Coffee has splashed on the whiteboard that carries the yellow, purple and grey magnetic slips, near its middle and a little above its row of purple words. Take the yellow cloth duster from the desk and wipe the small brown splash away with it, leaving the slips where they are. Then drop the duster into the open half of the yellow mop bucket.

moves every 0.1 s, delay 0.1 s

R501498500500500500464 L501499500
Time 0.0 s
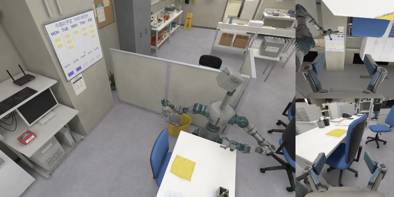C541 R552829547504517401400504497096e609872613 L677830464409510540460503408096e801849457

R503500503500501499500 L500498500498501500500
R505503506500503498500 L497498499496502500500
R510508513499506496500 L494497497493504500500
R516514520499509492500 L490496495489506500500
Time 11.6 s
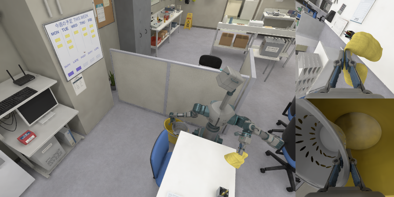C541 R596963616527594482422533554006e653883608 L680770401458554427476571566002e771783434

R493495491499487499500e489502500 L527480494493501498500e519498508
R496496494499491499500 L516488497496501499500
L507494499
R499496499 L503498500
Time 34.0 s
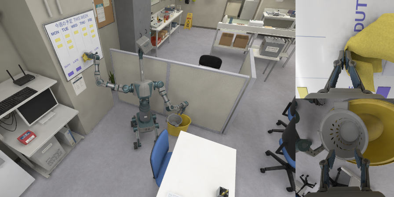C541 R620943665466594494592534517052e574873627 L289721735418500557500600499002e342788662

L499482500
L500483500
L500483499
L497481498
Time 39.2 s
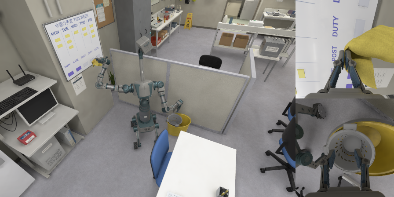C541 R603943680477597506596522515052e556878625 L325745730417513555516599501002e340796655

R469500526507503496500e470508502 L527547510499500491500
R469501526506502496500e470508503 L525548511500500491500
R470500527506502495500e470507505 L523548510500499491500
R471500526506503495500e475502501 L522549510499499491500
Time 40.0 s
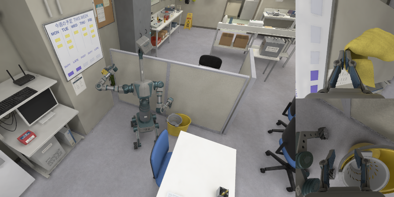C541 R576943703492597524599506510052e539879623 L343788739421532553539592502002e339803655

R483499515504502498500e503496495 L517550511499500491500
R490499509503501499500e502498497 L516550511499500491500
R495499504e501499499 L515550511500499491500
L515551511500499491500
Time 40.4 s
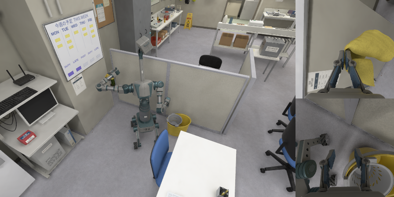C541 R571943708495596528600503508052e539878622 L350811744425542552550586503002e339806658

R501500499 L515551511500499492500
L515551511500500492500
L515550512500500491500e501508513
L514550511500499491500
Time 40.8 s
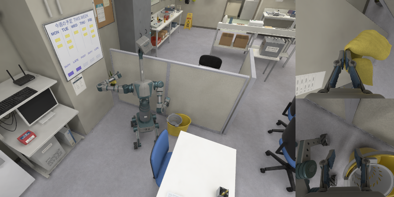C541 R571943708495596528600503508052e540878622 L356834750430550551560580504002e339810664

L514550511500499492500
L514551511500499492500
L514550511500499491500
L515549511500500491500e505513518
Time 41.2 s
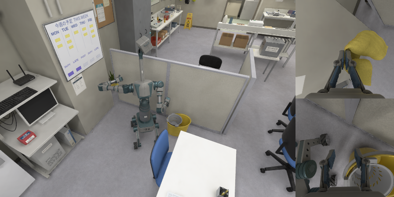C541 R571943708495596528600503508052e540878622 L361857755436558550569572505002e340816671

L515550511500500491500
L514550512500499492500
L514551511500499492500
L515550511500500491500
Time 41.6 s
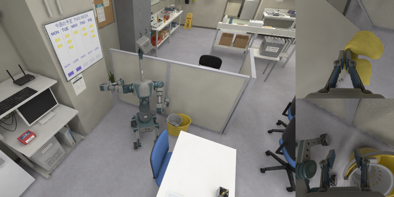C541 R571943708495596528600503508052e540878622 L367880760442566549577563506002e343824679

L515550511500500491500e510519517
L514550512501499492500e511519518
L514550512501499492500e512521517
L514550511500499491500e513523515
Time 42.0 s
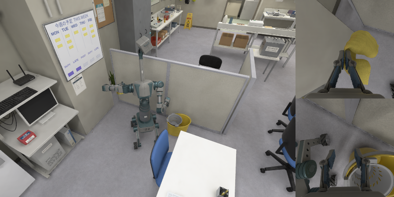C541 R571943708495596528600503508052e540878622 L373903766450572548584553507002e348833687

L514549511500499491500e515524514
L515549512501500491500e516524514
L515549512501500492500
L514550512500499492500
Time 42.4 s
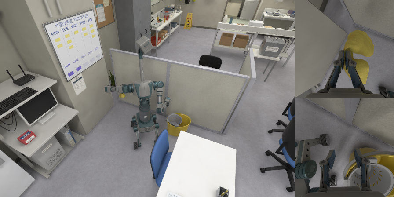C541 R571943708495596528600503508052e539878622 L379926771459577548590543508002e355843693

L514549512500499491500
L514549512501499491500e524526512
L514550512501499492500e527526513
L513550512501500492500e531527513
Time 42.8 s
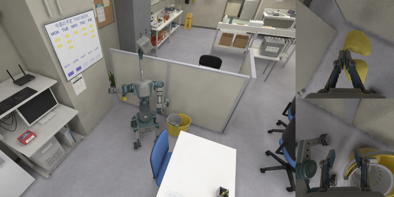C541 R571943708495596528600503508052e539878622 L385949776468582547594531510002e365855698

L513549513501500492500
L513547512501499492500
L511538509500499493500
L508527507500499495500
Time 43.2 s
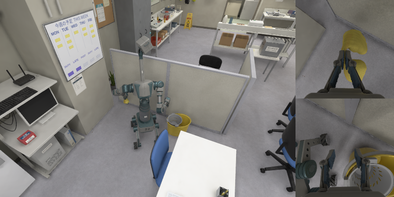C541 R571944708495596528600503508052e539878622 L391970781477585547597520511002e381867702

L505516505501500497500
L503509502
L501503501500500499500
hold
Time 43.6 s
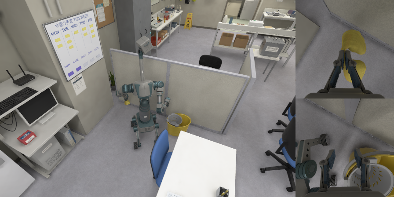C541 R571943708495596528600503508052e539878622 L392975782479586547598517511002e387870704

L500497500
hold
hold
hold
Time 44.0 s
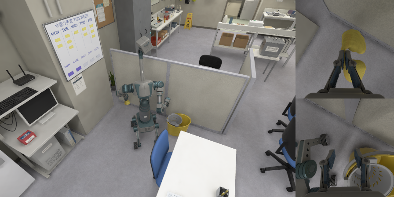C541 R571944708495596528600503508052e539878622 L392975782480586547598517511002e387870704

B498503497
B495510492
B492519487
B488528481
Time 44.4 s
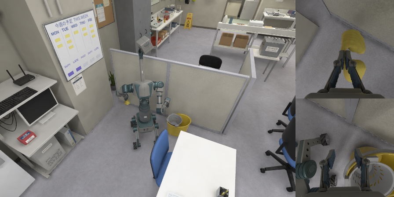C541 R570944704495596528600504506052e536878618 L392975782480586548598518509002e385870703

B485535475
B482542470
B480548466
B478553463
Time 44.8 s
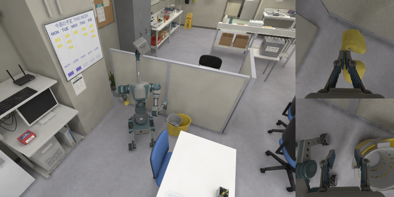C541 R558944686498596528600503498052e517878603 L388975779484586549598517501002e374870701

B476557460
B474561457
B474563455
B473565454
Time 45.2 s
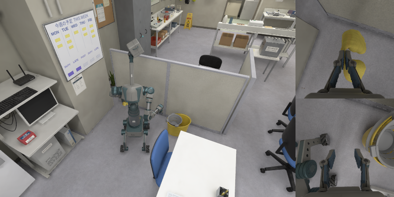C541 R539944661501596529599503485052e488878585 L382975776491586551598517488002e359870700

B473565454
B474564454
B475562456
B475559458
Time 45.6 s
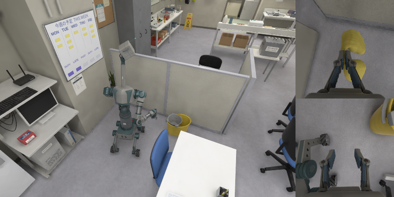C541 R515944638505596528596503471052e454878569 L376975773498586551595517475002e342870701

L500498499 B477555461
B479550464
B481544469
B484537474
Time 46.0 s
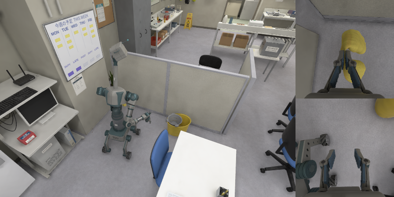C541 R494943622509596527592503461052e426878560 L370975771504586551592517465002e329870704

B487530479
B490522484
B494514489
hold
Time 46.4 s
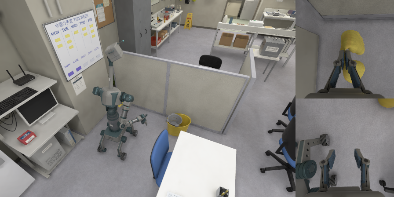C541 R484943615510596527590503456052e413878557 L368975771507586551590517460002e323870705

hold
hold
hold
hold
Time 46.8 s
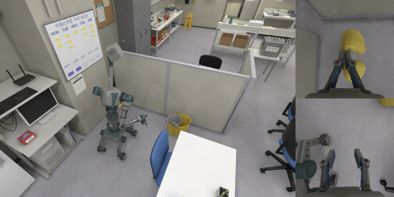C541 R484944615510596527590503456052e413878557 L368975771506586551590517460002e324870706

R499498500
hold
hold
hold
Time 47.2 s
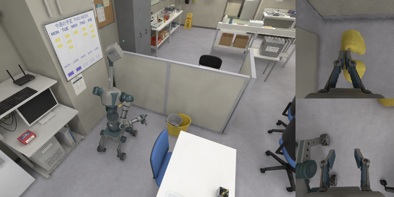C541 R484943616510596527590503456052e413878557 L368975771506586551590517460002e323870706

hold
R500500499 L500500499
R499505498e509501490 L499507497e498516492
R499513497499500500500e516503482 L499515496499500500500e493531488
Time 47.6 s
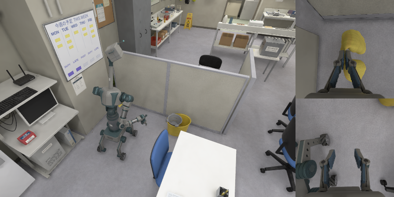C541 R484945615510596527590503456052e414878556 L368976770506586551590517460002e323872704

R499521496e518507483 L498523496e492539487
R499525498e516509487 L499526499e498539487
R499524499500500500500e514510491 L499525499e499537489
R500521499e511511494 L499521500e498533492
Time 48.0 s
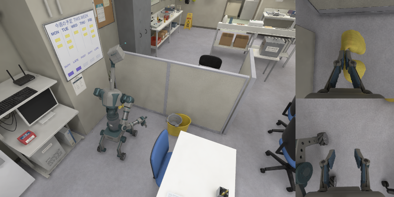C541 R483955614510596525590503456052e420881549 L367989768506587549590516460002e321888699

R500518499e509511496 L499517501e496530494
R500518500e509511497 L500516501e497530494
R500517500e509512497 L500516501e498530493
R500518501e509512498 L501516502501500500500e499531492
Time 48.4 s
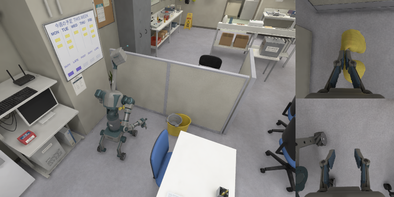C541 R483964614510596525590502456052e424886547 L367997769506587549590516460002e319901696

R501516502501500500500e509511497 L501512503502500500500e499531491
R502511503e509509497 L501506504e497529490
R501504503502500500500e507505497 L501498505502500500500e501518491
Re504501499 L501496504e504507495
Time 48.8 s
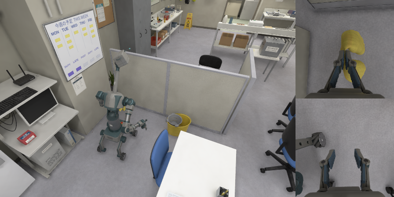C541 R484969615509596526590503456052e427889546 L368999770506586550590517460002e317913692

Le505500499
hold
hold
hold
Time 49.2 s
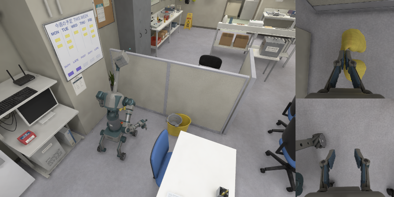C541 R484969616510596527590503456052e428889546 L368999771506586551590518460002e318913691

hold
hold
hold
hold
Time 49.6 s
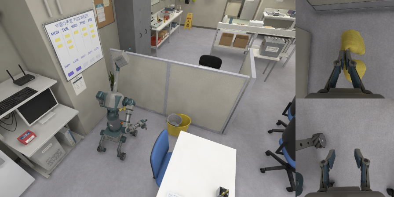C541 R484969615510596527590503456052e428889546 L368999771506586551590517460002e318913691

hold
hold
hold
hold
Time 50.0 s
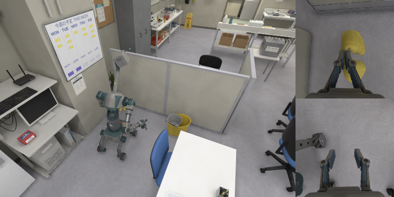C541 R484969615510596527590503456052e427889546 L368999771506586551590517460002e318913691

hold
hold
hold
hold
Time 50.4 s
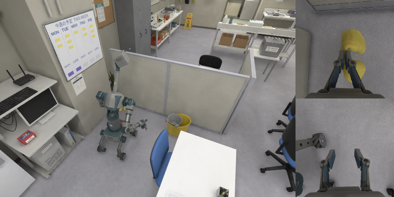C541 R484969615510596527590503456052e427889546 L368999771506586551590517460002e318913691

hold
hold
hold
hold
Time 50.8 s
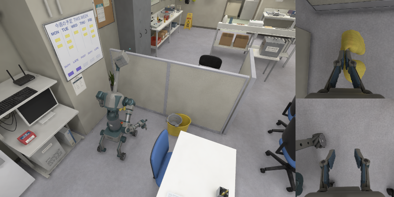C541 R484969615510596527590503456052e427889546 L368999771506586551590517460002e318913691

hold
hold
hold
hold
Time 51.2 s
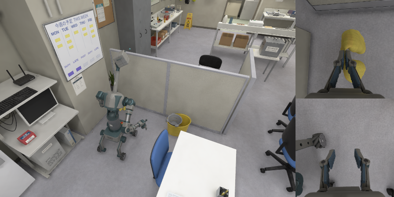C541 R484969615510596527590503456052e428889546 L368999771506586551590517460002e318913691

hold
hold
hold
hold
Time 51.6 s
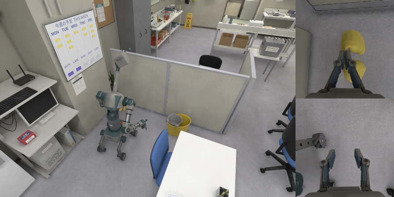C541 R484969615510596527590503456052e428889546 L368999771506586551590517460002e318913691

hold
hold
hold
hold
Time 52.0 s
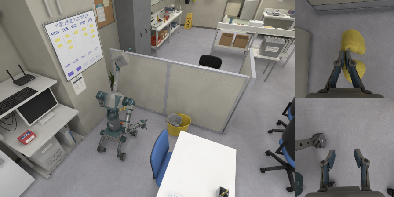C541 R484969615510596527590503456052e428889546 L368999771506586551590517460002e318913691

hold
hold
L489500496500500501500
L476503492499500502500
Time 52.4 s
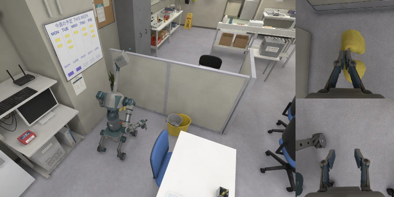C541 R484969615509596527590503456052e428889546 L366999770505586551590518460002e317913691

L463507487498500504500
L455509484498499505500
L449510484498499506500
L448510484498499506500
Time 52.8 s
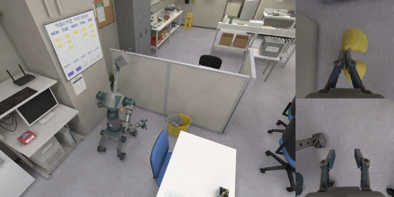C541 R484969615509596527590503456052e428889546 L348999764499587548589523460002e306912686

L448510483497499506500
L449510483497499506500
L449509483498499507500
L449509483498499507500e482492495
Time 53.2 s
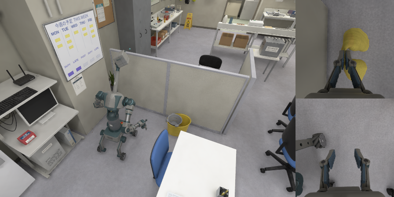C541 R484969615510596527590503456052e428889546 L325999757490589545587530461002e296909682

L450510483497498506500
L451512481497498506500
L456514478497499506500
L462516476497499505500
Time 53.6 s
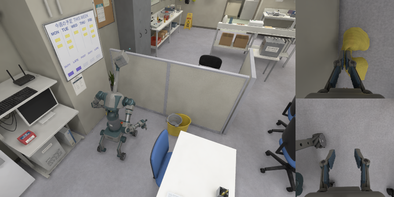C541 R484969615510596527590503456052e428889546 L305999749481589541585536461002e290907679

L469519474497498504500
L475521471497498504500
L479522469497498504500
L481522469496498503500
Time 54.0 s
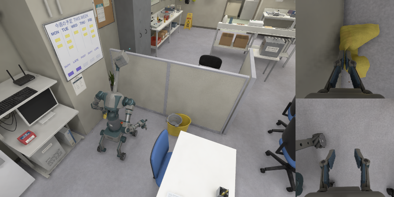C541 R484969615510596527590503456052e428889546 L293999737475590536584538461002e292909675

L481522469496498503500
L481522469496498503500
L481521468497498503500
L481519468497498503500
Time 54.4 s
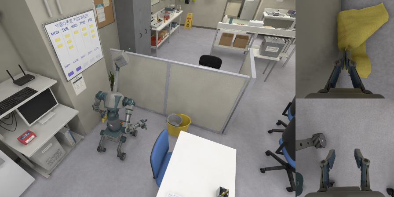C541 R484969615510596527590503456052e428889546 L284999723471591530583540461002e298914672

L482513468496498502500
L483507468496498502500
L483504467497498502500
L484502467497498502500
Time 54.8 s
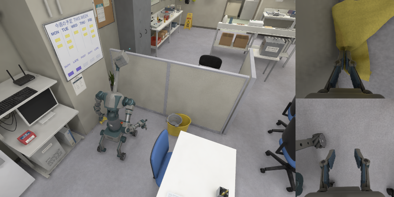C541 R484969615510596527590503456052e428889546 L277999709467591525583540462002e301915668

L484500467497499502500
L485499468497499501500
L486499469498499501500e489497488
L486499469498499501500
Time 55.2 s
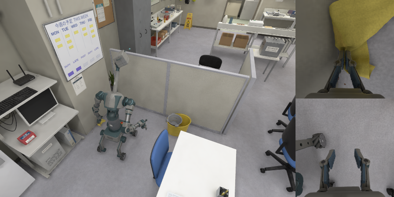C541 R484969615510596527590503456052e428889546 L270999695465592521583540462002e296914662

L485498469498499501500
L485498468497499501500
L486499469498499501500
L486499469498499501500
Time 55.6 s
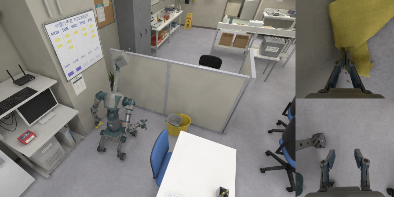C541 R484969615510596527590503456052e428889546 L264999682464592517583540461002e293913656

L486499468498499501500
L485498468498499502500
L486498468498498502500
L486498469498498501500
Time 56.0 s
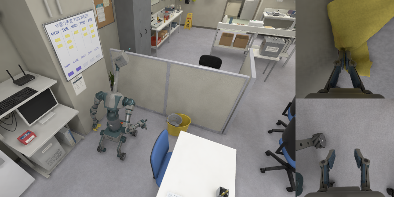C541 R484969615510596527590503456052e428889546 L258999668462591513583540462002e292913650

L485499469497499501500
L486499469497499501500
L488499469498499501500
L492499469498499501500
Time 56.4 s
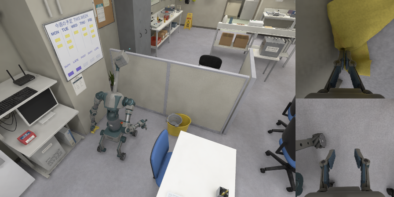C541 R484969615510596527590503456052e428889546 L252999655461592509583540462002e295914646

L503499474498499500500
L515499479499500499500
L519498483499500499500
L518498486499500498500
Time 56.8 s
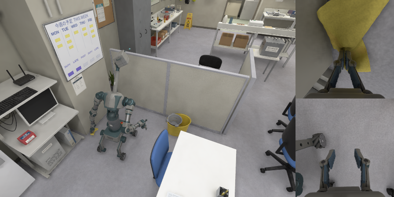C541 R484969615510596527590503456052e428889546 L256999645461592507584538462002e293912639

L510498492
L504499497
hold
hold
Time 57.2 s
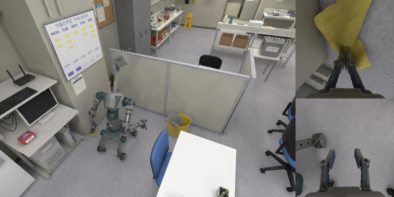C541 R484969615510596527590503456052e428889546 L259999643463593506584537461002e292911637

hold
hold
L500499501
L499500502
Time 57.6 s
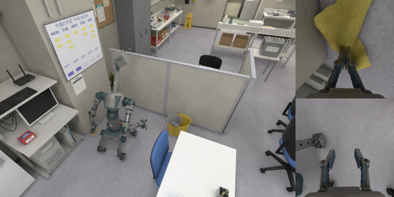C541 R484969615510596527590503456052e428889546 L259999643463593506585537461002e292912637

hold
hold
hold
L497499510501500501500
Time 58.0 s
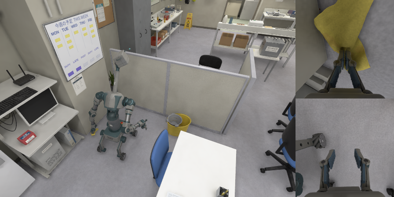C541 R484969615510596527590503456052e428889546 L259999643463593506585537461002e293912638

L494499521503501502500
L492500528503501503500
L492500528503501503500
L492500529504501503500
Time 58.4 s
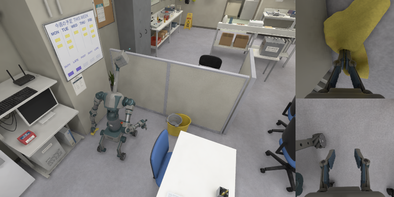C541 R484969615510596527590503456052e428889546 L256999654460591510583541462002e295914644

L493500528504501502500
L497500526503501502500
L502500524502501501500
L506499523502501500500
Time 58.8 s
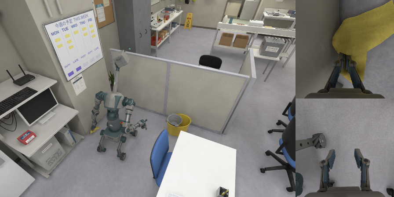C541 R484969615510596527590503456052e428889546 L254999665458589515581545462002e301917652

L508499523502501499500
L509499523502501499500
L510499523502501499500
L513498522502501499500
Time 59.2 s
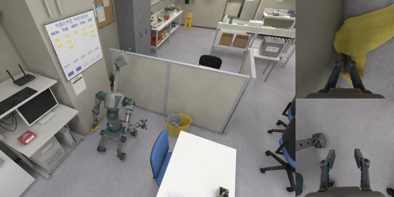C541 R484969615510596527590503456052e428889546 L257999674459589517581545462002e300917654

L516497522502501498500
L523494522502501497500e483492496
L529492521502502496500e481491495
L532491518502502496500e484492495
